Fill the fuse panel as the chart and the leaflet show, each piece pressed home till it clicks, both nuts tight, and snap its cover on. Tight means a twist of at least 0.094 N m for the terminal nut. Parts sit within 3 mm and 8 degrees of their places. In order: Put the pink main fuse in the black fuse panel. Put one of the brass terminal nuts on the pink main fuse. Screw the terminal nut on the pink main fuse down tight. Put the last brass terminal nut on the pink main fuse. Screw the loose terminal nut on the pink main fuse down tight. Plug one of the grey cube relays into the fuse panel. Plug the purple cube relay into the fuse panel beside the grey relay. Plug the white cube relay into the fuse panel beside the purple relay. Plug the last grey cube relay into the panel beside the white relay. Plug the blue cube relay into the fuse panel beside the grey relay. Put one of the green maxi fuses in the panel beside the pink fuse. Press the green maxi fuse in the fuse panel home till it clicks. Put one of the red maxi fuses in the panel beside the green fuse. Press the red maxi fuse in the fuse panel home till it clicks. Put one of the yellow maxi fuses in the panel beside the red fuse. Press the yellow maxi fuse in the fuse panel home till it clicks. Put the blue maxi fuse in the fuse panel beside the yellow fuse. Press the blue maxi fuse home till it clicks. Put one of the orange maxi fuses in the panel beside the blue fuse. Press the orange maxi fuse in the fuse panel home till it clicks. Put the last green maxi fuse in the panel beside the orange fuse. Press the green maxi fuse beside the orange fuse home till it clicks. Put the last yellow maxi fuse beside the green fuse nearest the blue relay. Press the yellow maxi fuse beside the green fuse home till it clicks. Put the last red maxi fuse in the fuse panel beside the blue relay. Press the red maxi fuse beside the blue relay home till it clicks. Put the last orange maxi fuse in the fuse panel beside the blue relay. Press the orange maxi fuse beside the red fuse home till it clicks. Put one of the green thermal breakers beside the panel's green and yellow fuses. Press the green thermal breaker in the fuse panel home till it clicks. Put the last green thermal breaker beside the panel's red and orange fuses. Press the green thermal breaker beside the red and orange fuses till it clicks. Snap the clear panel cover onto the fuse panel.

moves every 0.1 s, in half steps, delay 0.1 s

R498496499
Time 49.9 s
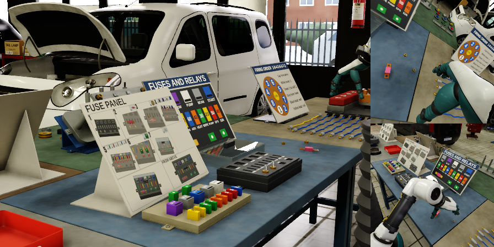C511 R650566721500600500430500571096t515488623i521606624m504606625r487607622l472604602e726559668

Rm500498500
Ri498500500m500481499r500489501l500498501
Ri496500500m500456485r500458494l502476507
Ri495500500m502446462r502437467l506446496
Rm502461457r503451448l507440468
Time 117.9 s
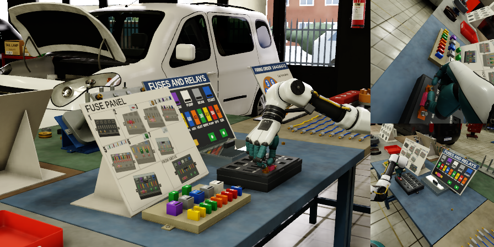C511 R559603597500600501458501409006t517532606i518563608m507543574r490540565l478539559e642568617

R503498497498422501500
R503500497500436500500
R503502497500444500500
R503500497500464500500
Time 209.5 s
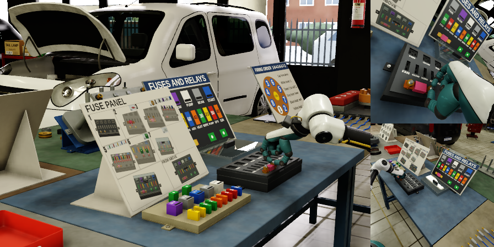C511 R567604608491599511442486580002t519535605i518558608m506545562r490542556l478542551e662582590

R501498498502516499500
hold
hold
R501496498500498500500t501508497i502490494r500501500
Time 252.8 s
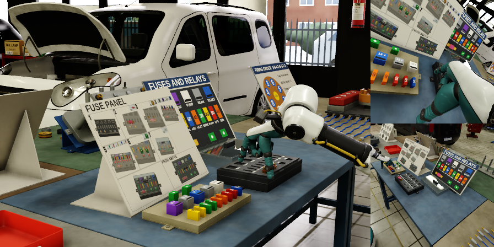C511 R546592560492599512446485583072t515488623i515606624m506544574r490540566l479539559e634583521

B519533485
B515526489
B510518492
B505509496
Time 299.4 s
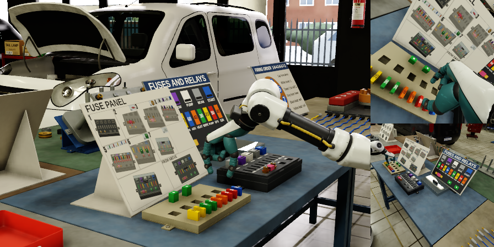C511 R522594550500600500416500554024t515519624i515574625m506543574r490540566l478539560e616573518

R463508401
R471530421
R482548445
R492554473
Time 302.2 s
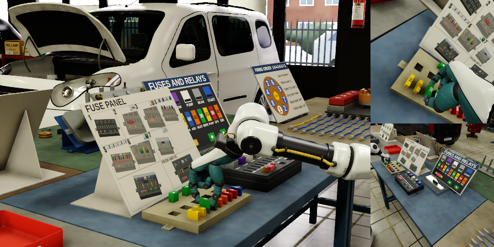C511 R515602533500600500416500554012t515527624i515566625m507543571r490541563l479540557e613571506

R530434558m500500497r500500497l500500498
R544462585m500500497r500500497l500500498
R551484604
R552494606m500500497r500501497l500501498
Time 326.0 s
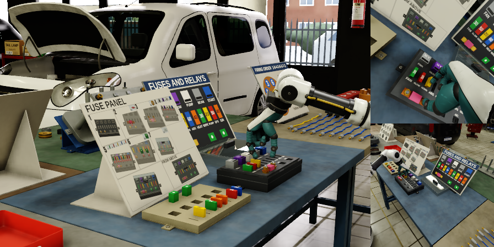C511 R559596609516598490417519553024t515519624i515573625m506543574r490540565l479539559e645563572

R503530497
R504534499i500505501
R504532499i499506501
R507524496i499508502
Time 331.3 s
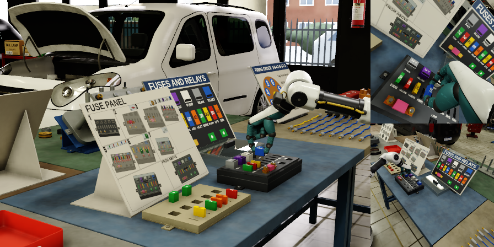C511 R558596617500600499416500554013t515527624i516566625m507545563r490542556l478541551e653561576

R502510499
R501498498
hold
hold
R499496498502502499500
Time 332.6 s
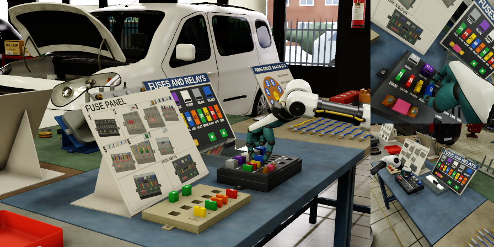C511 R557601618500600501417499556013t516527624i516566625m507545563r490543556l478542551e652564574

R501516498
hold
hold
hold
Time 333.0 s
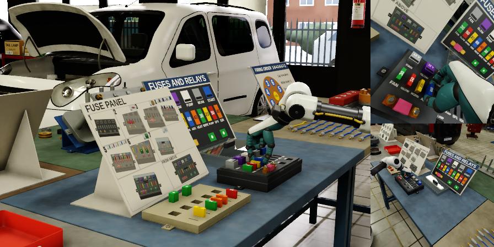C511 R557602618500600501417499555013t516527624i516566625m507545563r490543556l478542551e652564573

R501502498500500500500t501508498i501492498
R501498498t500501500i500500501
R501496498t500498500i500502500
R501494498t500496500i500504500
R501482496t500494500i500506499m500499503r500499502l500499501
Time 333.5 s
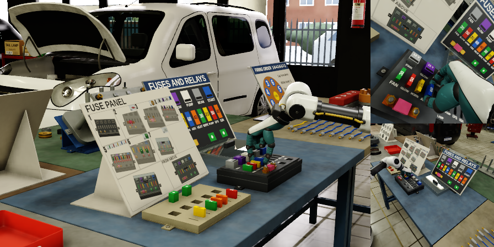C511 R557602618500600501417499555016t516525624i516568626m507545563r490543556l478542551e652564574

R501470496m500499506r500500504l500499504
R503466495m500500506r500499503l500499503
R507472496499500498500m500500506r500498506l501499505
R512478492493500492500t499500500m500500505l500500503
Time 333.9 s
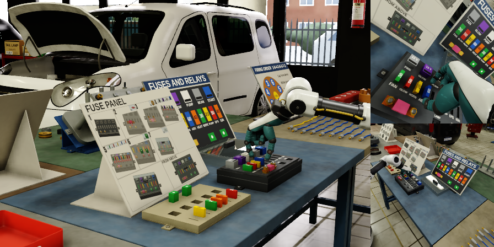C511 R557597617500600501417499555023t516520624i516573625m507544569r490542560l478540554e653562575

R518486489487498483500m500500504r500499505l500500503
R519490486483496478500r500500502
R521494486485496477500r500500502
R516502489489498484500m500500501l501500501
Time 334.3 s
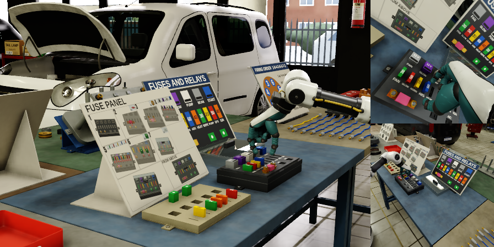C511 R561595615512599492417514554023t515520624i516573625m507544573r490540565l478540558e649559576

R507512496
R504520499
R501524498l500499501
R503530497i499503501
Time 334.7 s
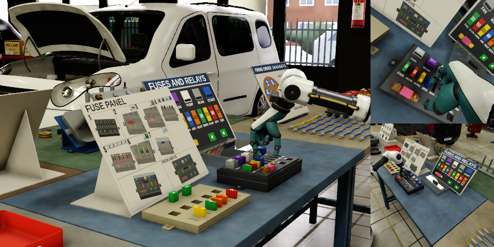C511 R562597614516598490417519552022t515520624i516570624m507544574r490540566l479540559e648560575

R503534497
R507534496i498507502
R507528496i498509503
R507500496i498511503
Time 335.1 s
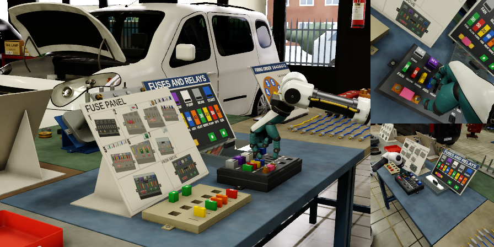C511 R562599614514599491417517553021t515520624i515568623m507544574r490540566l478539560e648560575

R507478496i498512503
R504478499i499511502
R501482498i500504500
Ri501496499
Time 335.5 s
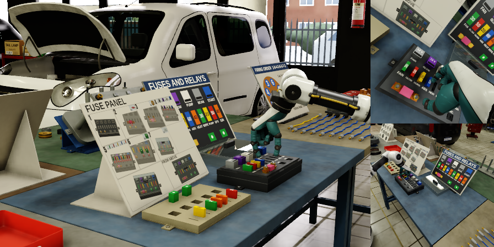C511 R563596615516598489417519553026t515520624i514580627m507544574r490540566l478539560e648559576

Ri501495499
R501496498
R494494485i500498499
R481488464501500502500
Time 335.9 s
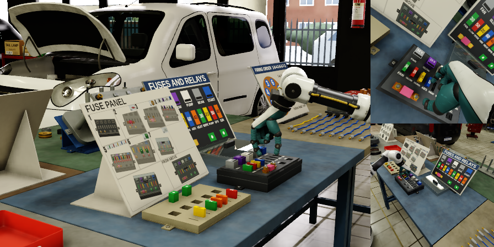C511 R563595614517598489417520553024t515520624i515575626m507544574r490540566l478539560e648559576

R467484437503500503500i500499500
R455488417506500507500
R449494403507500508500
R447496399507500508500
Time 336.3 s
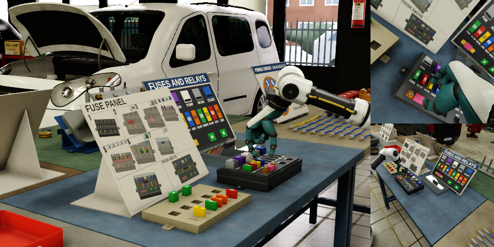C511 R556594603514599491417517553024t515520624i515574625m507544574r490540566l478539560e643564570

R447496399505500509500
R445496399505500509500
R445498399507500508500
R447498399507500508500
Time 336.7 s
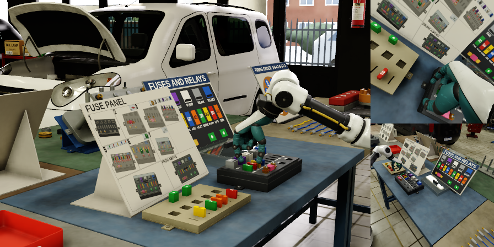C511 R545594583507600495416509554024t515520624i515574625m507544574r490540566l478539560e633574552

R447498399505498509500
R447496399505498509500
R447498399504500507500
R445504399
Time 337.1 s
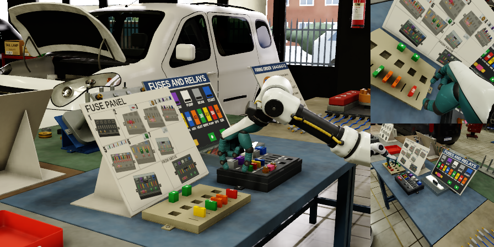C511 R532594561501600499415501553024t515520624i515574625m507544574r490540566l478539560e622577526

R451518412
R464538433
R482552459
R494554481
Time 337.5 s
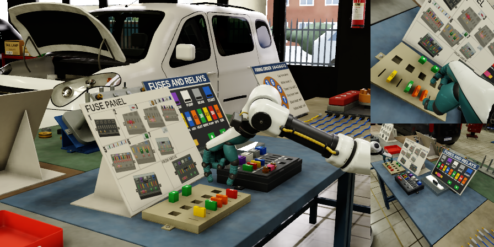C511 R523598546500600500416500554024t515520624i515574625m507544574r490540566l478539560e617575516

R501538496
R502516499
hold
hold
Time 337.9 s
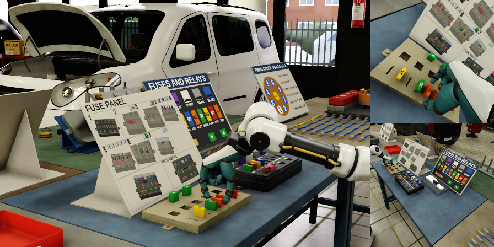C511 R522606544500600500416500554024t515520624i515574625m507544574r490540566l478539560e619576514

hold
R501502498t500504500i500495500
R502508499
Rt500504500i500495500
R502500499t500504500i500495500
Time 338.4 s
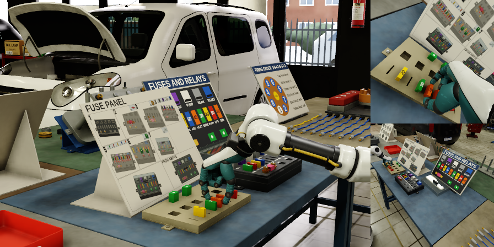C511 R522607544500600500416500553019t515523624i515570626m507544574r490540566l478539560e619576514

Ri500495500
Rt500504500i500494500
Rt500503500i500495499
R503494497t501509498i502489497m500500497r500500497l501500498
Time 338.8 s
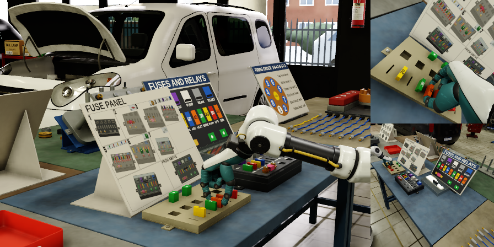C511 R522608544500600500416500554015t515525624i515567626m507544574r490540566l478539560e619577514

R503476497t502515496i503484495
R503454497t502517495i503483494m500500497r500500497l501501497
R505428503t501518495i502481494m500500497r500500497
R510418512i502482494m500500497r500500497l501500498
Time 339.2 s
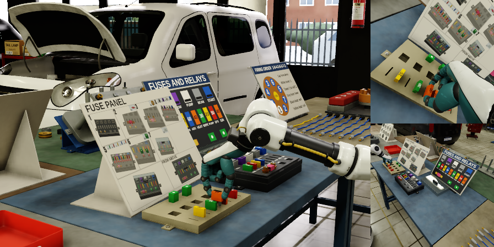C511 R523600544500600500416500554013t515526624i515565625m507544570r490540563l479540556e618576514

R523432543m500500497r500500497l500500498
R536458573t502518495m500500497r500500497l500500498
R546478593
R549488596m500500497r500501497l500501498
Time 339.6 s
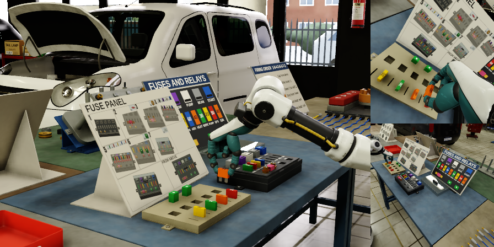C511 R529591557500600500416500554013t515526624i515565625m507544567r490540559l479540554e620576525

R550494594
R550496592m500500497l500501498
R548496592
R548496594m500501498r500501499l500501499
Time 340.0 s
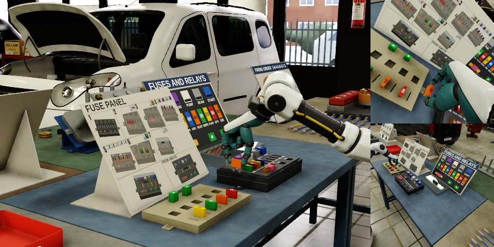C511 R537591574500600500416500554013t515526624i515565625m507544564r490541557l478541552e627576539

R548496594
R548496594
R551496596r499502499
R551496596
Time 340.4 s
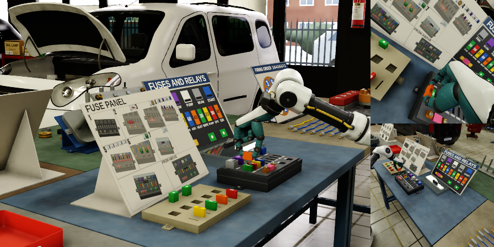C511 R547591594500600500415500553013t515526624i515565625m507545562r490542556l478542551e638572559

R548494592
R548496592
R544504587
R539514576
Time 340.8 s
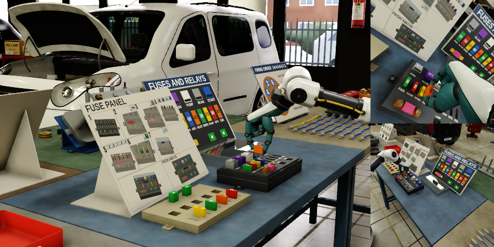C511 R557591616500600500415500553013t515526624i515565625m507545562r490543556l478542551e653559578

R527528550
R515536523
R506526505
hold
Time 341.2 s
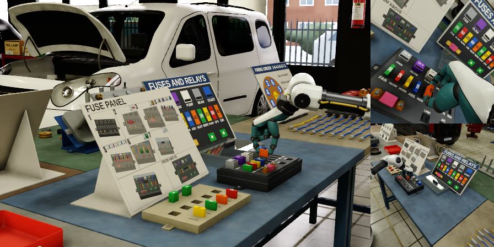C511 R561598623500600499415500553013t515526624i515565625m507545562r490543556l478542551e656557579

hold
hold
R499498498502500499500
R498500499503498497500
R497504497
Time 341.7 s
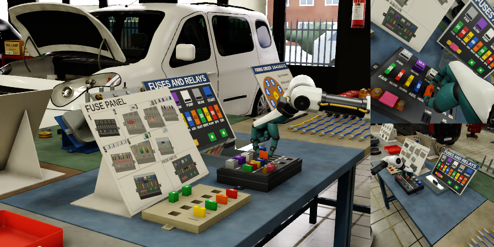C511 R561598623500600500415500553013t515526624i515565625m507545562r490543556l478542551e655558579

R499506496
R501510498
R502512499
R501512498
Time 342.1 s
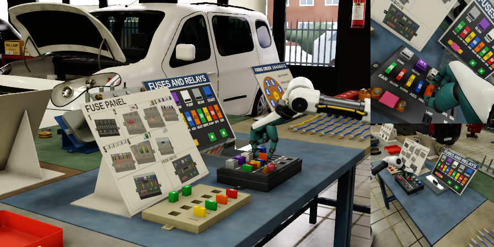C511 R561600623501600501415501553013t515526624i515565625m507545562r490543556l478542551e655560577

R501512498
R501514498
R501516498
hold
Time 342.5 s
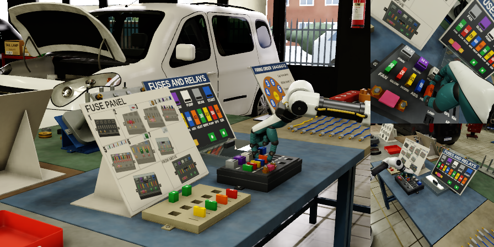C511 R561602623501600501415500553013t515526624i515565625m507545562r490543556l478542551e654560577

hold
hold
R501504498500500500500t500509498i501491498
R501498498t500501500i500500501
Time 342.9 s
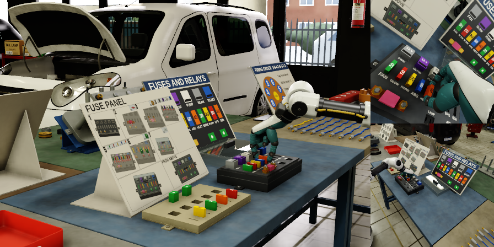C511 R561602623501600502415500553013t515526624i515565625m507545562r490543556l478542551e654560577

R501496498t500498500i500502500
R501494498t500496500i500504500
R501484496t500494500i500508499m500500502r500499502l500499501
R501472496t500494500m500499506r501497503l501498505
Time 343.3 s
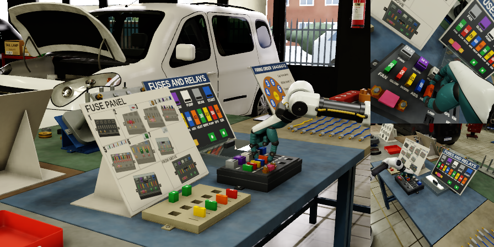C511 R561602623501600501415500553019t515523624i515568626m507545562r490543556l478542551e655560577

R503466495t500498500i500504500r500499505l500499503
R507470496499500498500m499500506r500499503l501498503
R512478492493500492500m499500506l501498503
R518486489487502483500r500501504
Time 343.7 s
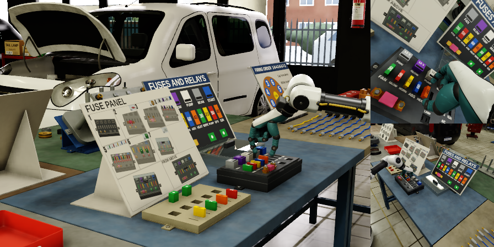C511 R561596623502600501415501553025t515519624i515574625m506544570r490541561l478539556e656557580

R521490487483502478500r500501504
R521494486484502480500m500500502l500500502
R514502490490500486500r500500502
R507512494r500499501l500501501
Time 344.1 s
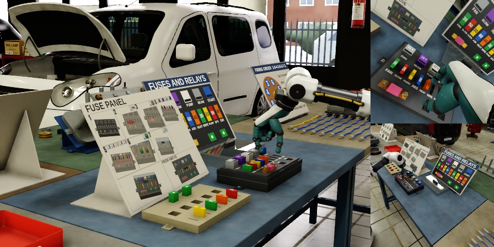C511 R566595620515598490417518553024t515520624i515574626m506544574r490542565l479538559e651556579

R503520497l500501501
R503524497r500499501
R505532496
R505536496
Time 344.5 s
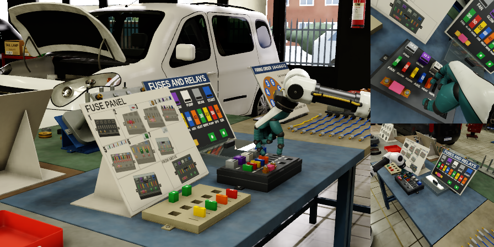C511 R565597620515598490417518552023t515520624i515571625m506544574r490541566l478539560e651557579

R506532498i499504501
R507526496i499505501
R509502495i499507502
R509480495i499508502
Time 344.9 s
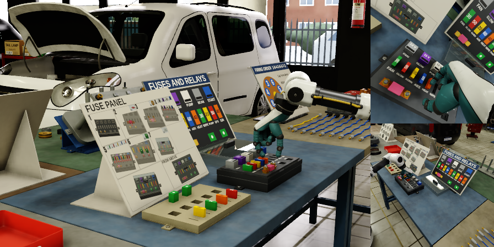C511 R565598620514599491416517552022t515520624i515570624m506544574r490540566l478539560e651557578

R505478496i500507502
R501482496i500501500
Ri500497499
hold
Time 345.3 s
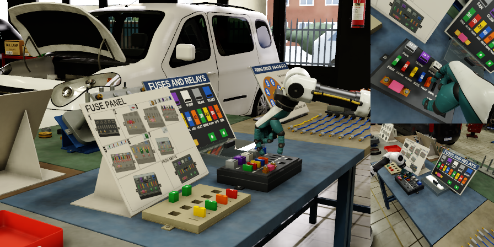C511 R566596620516598489417520552025t515520624i515577626m506544574r490540566l478539560e651556579

hold
R488490474i500499500
R473486450502500501500
R456486421504500505500
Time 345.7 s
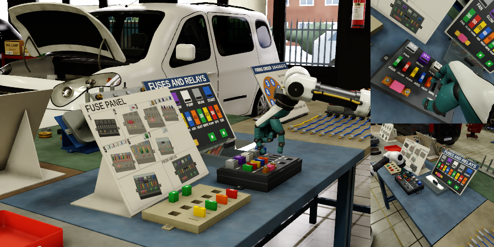C511 R565595618517598489417520552024t515520624i515574625m506544574r490540566l478539560e651556579

R450490406504500507500
R445494399504500507500
R445496399506500507500
R445498399507500508500
